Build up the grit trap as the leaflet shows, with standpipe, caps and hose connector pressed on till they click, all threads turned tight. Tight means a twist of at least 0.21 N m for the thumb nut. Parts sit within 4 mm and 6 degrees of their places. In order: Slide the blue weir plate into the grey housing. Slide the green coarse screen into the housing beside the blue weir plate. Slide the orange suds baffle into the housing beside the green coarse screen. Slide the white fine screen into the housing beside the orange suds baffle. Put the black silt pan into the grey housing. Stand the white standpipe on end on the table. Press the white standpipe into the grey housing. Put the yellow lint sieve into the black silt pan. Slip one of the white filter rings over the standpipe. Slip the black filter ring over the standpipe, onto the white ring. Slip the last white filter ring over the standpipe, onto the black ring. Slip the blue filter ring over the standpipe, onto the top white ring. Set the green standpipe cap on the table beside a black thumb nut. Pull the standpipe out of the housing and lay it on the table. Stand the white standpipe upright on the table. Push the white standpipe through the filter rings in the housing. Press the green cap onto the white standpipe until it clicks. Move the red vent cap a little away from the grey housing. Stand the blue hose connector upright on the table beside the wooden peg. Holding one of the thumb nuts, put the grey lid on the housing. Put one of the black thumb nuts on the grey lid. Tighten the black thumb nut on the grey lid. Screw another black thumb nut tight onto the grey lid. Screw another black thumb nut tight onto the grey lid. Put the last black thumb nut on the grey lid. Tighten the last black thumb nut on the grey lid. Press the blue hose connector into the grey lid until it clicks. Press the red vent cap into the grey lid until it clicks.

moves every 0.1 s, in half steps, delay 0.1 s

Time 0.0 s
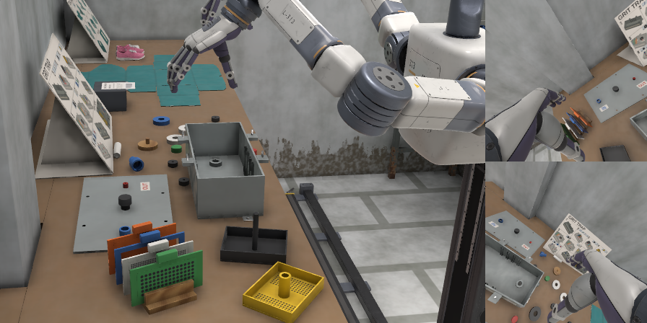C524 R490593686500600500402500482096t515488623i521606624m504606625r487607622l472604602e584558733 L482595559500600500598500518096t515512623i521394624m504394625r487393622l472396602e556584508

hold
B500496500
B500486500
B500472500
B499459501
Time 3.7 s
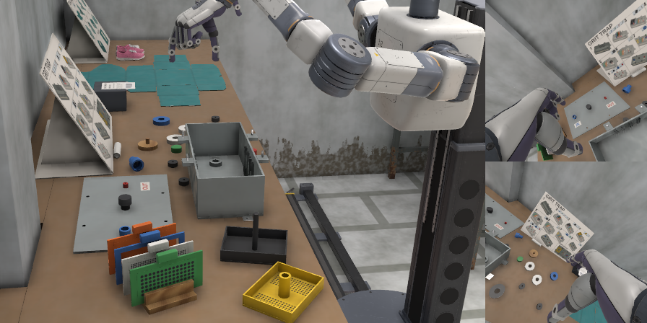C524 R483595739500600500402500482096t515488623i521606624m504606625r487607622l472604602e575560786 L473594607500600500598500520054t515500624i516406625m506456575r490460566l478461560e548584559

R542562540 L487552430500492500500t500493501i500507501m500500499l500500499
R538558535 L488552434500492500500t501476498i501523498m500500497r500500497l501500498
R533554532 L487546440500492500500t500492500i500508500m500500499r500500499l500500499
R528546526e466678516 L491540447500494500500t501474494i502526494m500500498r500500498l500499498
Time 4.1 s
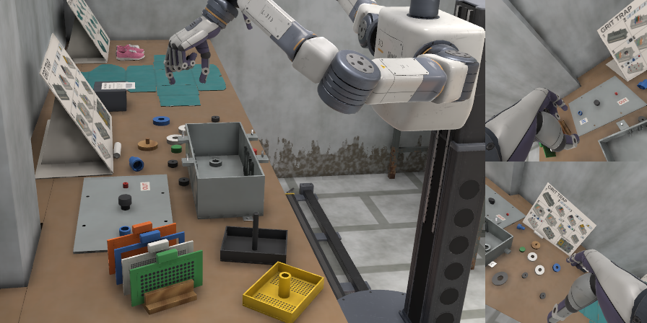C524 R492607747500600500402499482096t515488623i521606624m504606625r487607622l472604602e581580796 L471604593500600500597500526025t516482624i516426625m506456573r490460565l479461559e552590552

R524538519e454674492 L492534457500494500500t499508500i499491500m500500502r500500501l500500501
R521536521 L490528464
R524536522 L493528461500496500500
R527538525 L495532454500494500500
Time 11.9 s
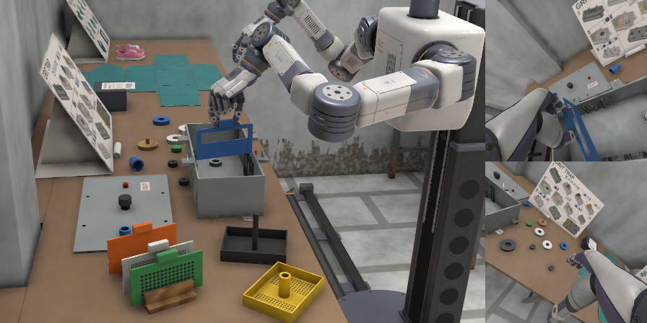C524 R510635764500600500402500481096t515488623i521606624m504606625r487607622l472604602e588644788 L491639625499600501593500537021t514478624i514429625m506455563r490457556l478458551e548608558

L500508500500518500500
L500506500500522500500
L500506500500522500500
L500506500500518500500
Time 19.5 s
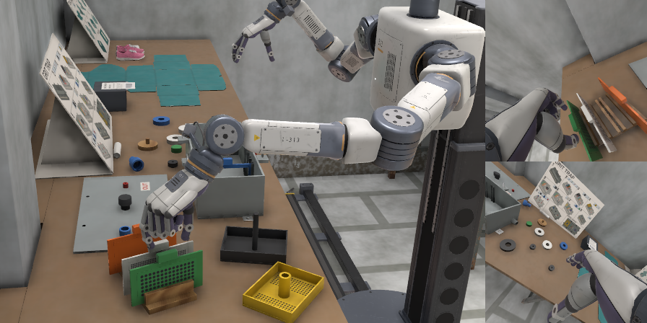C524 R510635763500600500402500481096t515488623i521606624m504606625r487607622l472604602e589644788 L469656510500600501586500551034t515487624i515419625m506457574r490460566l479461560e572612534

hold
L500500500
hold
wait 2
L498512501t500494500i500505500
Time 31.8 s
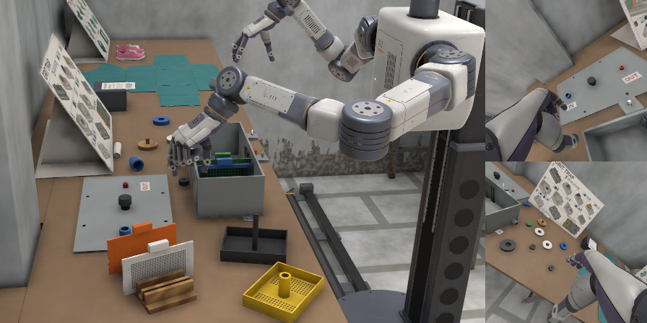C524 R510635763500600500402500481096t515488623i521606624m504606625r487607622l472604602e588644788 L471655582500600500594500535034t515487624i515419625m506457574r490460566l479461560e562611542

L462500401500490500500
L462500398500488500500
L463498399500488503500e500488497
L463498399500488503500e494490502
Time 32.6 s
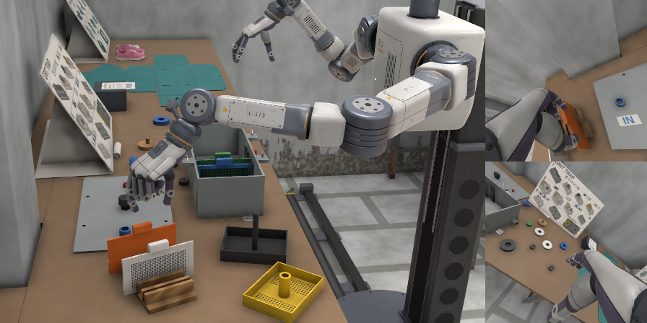C524 R510635763500600500402500481096t515488623i521606624m504606625r487607622l472604602e588644788 L456654542501600501587499550034t515487624i515419625m506457574r490460566l479461560e560609543

L487516469498496501500
L495514488
hold
L500500500
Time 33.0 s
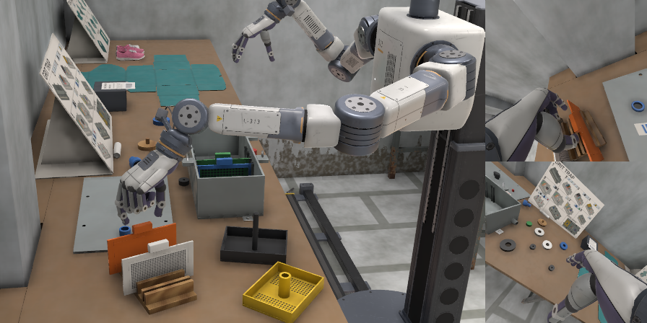C524 R510635763500600500402500481096t515488623i521606624m504606625r487607622l472604602e588644788 L453657536500600501586499552034t515487624i515419625m506457574r490460566l479461560e557610546

hold
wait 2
L498512501t500495500i499505500
L498524501498500501500
L498528501t500495500i500505500
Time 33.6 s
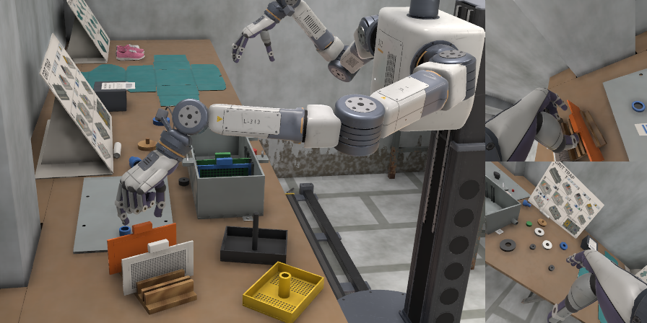C524 R510635763500600500402500481096t515488623i521606624m504606625r487607622l472604602e588644788 L453657535500600501586500552033t515486624i515420625m506457574r490460566l479461560e557610546

L500524500t500496500i500505500
L500514500t500496500i500505500
Lt500496500i500505500
Lt500496500i500505500
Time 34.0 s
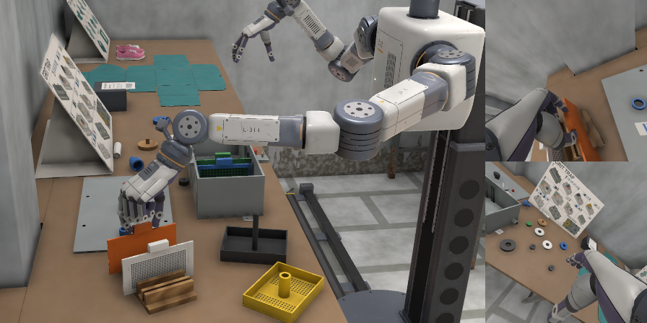C524 R510635763500600500402500481096t515488623i521606624m504606625r487607622l472604602e588644788 L453662536499600500586501552023t515480625i515427626m506457574r490460566l479461560e557613546

Lt500496499i501505499
Lt501487497i502514497m500500498r500500498l500499498
Lt502477494i503523493m500500497r500500497l501500497
Lt502474493i503525492m500500497l501500497
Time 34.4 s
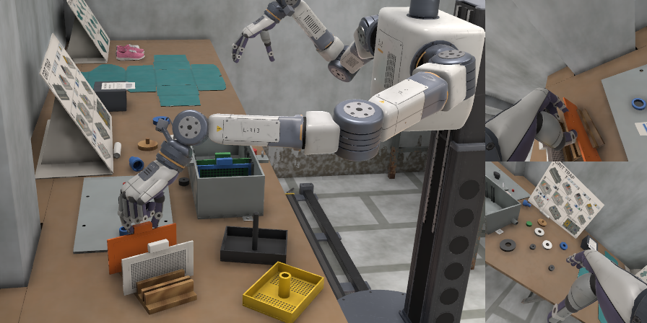C524 R510635763500600500402500481096t515488623i521606624m504606625r487607622l472604602e588644788 L453662536500600500586500552021t515479624i515429625m506457572r490460564l479461558e557613546

Lt502474493i503526492m500500497r500500497l501499497
Li504525492m500500497r500500497l501500498
Lm500500497l500500498
L500498500m500500497r500500497l500500498
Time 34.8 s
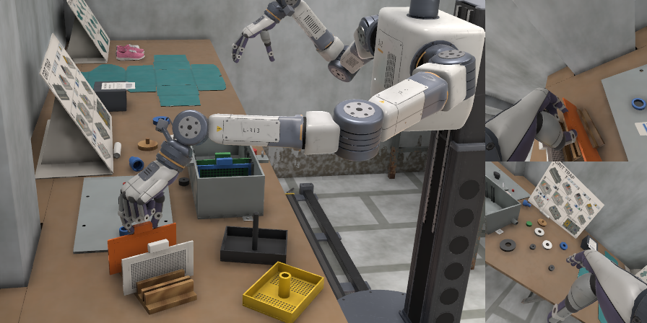C524 R510635763500600500402500481096t515488623i521606624m504606625r487607622l472604602e588644788 L453662536499600500586500552020t515479624i515430625m507457569r490460561l479460555e557613546

L500482500
L503460503m500500497r500499497l500499498
L506440516
L510430533500502500500e508466488
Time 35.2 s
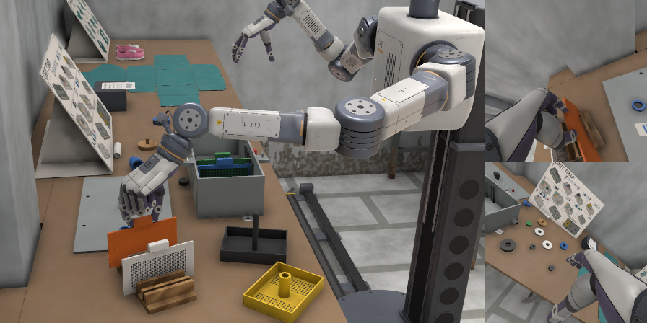C524 R510635763500600500402500481096t515488623i521606624m504606625r487607622l472604602e588644788 L453657536499600500586500552020t515479624i515430625m507457565r490459558l479460553e558611546

L517432557m500499498r499499499l500499499
L524438574500504500500
L528440584
L529442586500504497500m500499499r500499499l500499499
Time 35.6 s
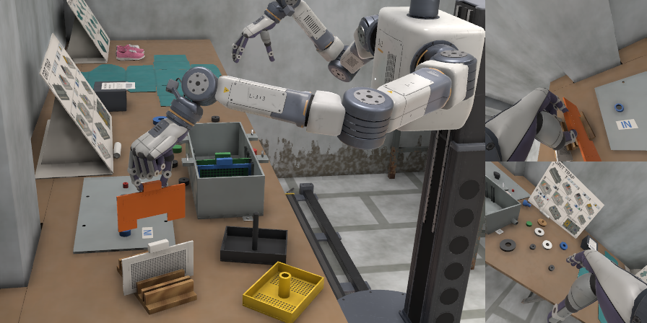C524 R510635763500600500402500481096t515488623i521606624m504606625r487607622l472604602e589644788 L457643549499600500587501550021t515479624i515430625m507456563r490458557l478459552e560605543

L529442586500504497500
L528442587502504499500
L529444589500504500500e492472509
L530452590500504500500e489472512
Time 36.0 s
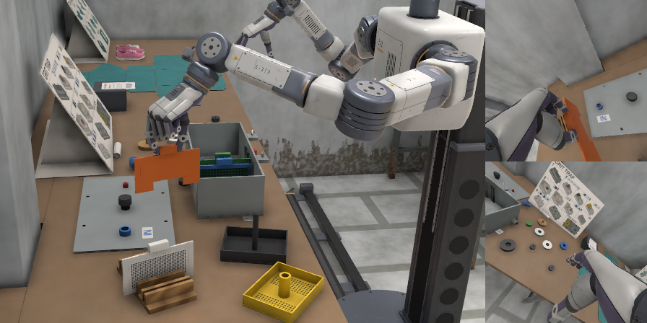C524 R510635763500600500402500481096t515488623i521606624m504606625r487607622l472604602e588644788 L464629570499600499588501547021t515479624i515430625m507455562r490458556l478458551e559599544

L530460596502504499500e484478519
Re503498497 L530470599502506499500
L532484599
L532490602500504500500
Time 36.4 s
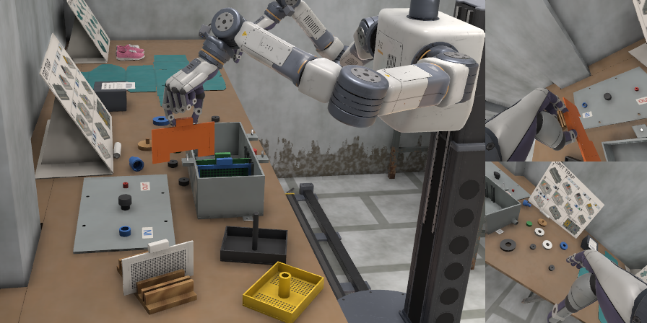C524 R510635764500600500402500481096t515488623i521606624m504606625r487607622l472604602e588644788 L470623588499600500590501544021t515479624i515430625m507455562r490458556l478458551e556596547

L535506602502504499500
L532512599502506499500
L532524599
L532530599499504498500
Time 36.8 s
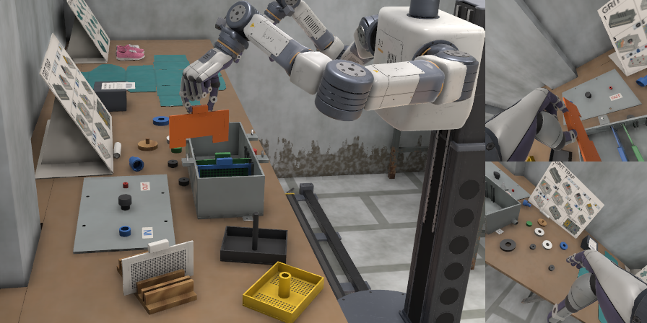C524 R510635763500600500402500481096t515488623i521606624m504606625r487607622l472604602e589644788 L478624610499600500591501542021t515479624i515430625m507455562r490458556l478458551e551595554

L531534597499506498500
L530534596
L532534592502504499500
L528532581500504500500e475512551
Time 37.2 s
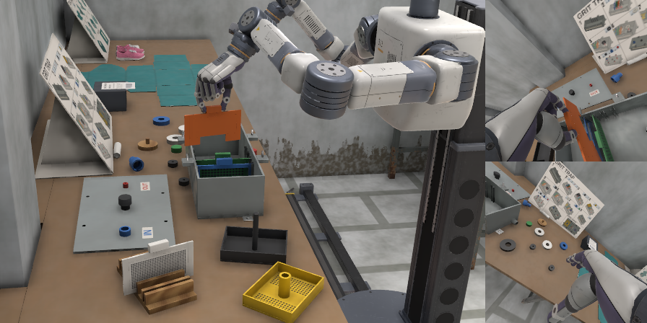C524 R510635764500600500402500481096t515488623i521606624m504606625r487607622l472604602e589644788 L485632633500600500592501539021t515479624i515430625m507455562r490458556l478458551e542599567

L521528561500504500500e483506541
L513520536
L506512516
hold
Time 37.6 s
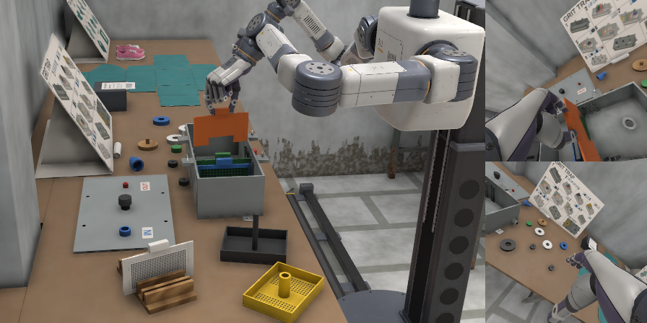C524 R510635764500600500402500481096t515488623i521606624m504606625r487607622l472604602e589644788 L488637642499600500593501537021t515479624i515430625m507455562r490458556l478458551e539601573

hold
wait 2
L499500498500498500500
L499502498500496500500
L500506497500496500500
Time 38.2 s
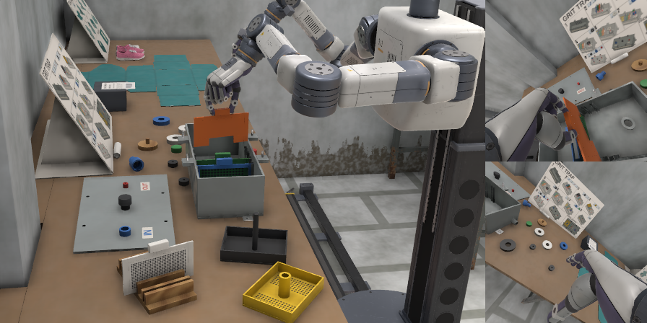C524 R510635763500600500402500481096t515488623i521606624m504606625r487607622l472604602e589644788 L488637642499600500593501538021t515479624i515430625m507455562r490458556l478458551e539601574

L500508497
L500508500500502500500
L500510500500506500500
L500510500500512500500
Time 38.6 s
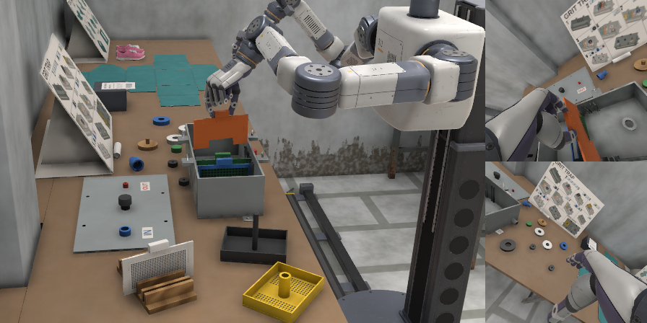C524 R510635763500600500402500481096t515488623i521606624m504606625r487607622l472604602e589644788 L488639642499600500592501538021t515479624i515430625m507455562r490458556l478458551e539602573

L500508500500518500500
L500506500500520500500
L500504500500520500500t503474492r500499500
L500504500500518500500
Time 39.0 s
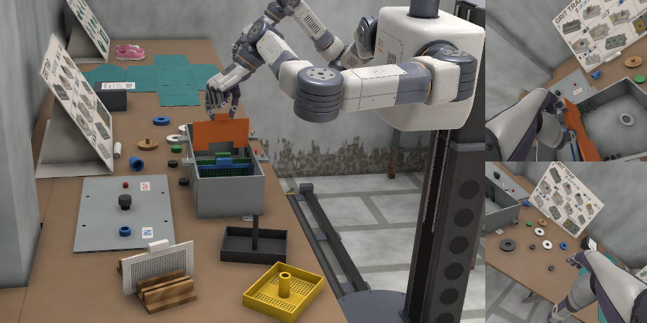C524 R510635763500600500402500481096t515488623i521606624m504606625r487607622l472604602e589644788 L488641642500600499596501527021t515479624i515430625m507455562r490458556l478458551e541603570

L500504500501514502500
L500506500
L500506500502502499500
L500506500
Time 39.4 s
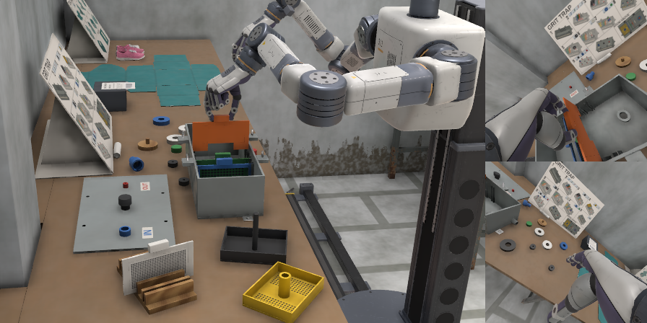C524 R510635763500600500402500481096t515488623i521606624m504606625r487607622l472604602e589644788 L488642642499600500598501518021t516478624i515430625m507455562r490457556l478458551e542604568

L500506500500500500500
L500508500
L500510500
L500510500
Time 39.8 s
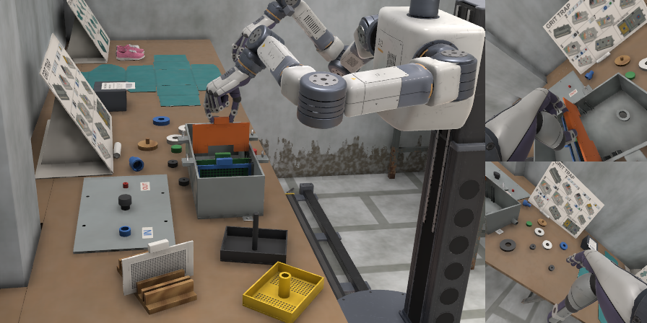C524 R510635763500600500402500481096t515488623i521606624m504606625r487607622l472604602e589644788 L488643642500600500598500517021t516478624i515430625m507455562r490457556l478458551e542605568

L500510500
L500508500
L500508500
L500506500
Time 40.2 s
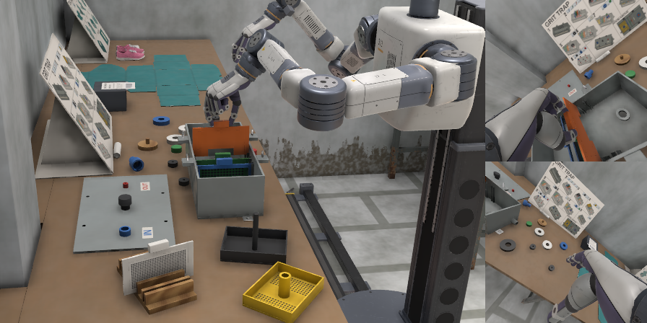C524 R510635763500600500402500481096t515488623i521606624m504606625r487607622l472604602e589644788 L488645642499600500598500517021t516478624i515430625m507455562r490457556l478458551e542606568

L500504500
hold
hold
hold
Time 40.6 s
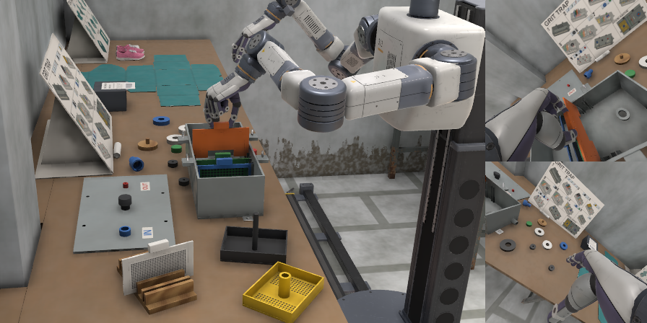C524 R510635763500600500402500481096t515488623i521606624m504606625r487607622l472604602e589644788 L488646642499600500598500517021t516478624i515430625m507455562r490457556l478458551e542607568

L500516500e500500500
L500536500
L500548500
L500552500
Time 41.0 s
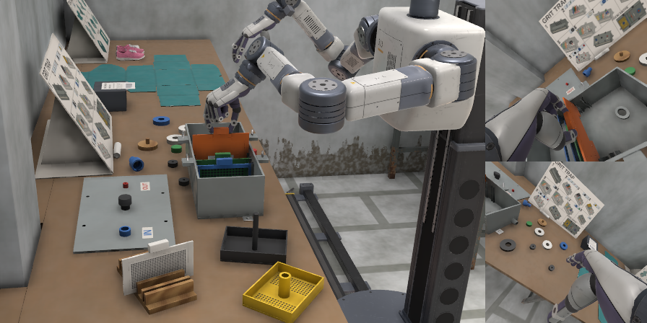C524 R510635764500600500402500481096t515488623i521606624m504606625r487607622l472604602e588644788 L488651642499600500598500517021t516478624i515430625m507455562r490457556l478458551e542608567

L500552500
L501550502
L500536500
L500522500
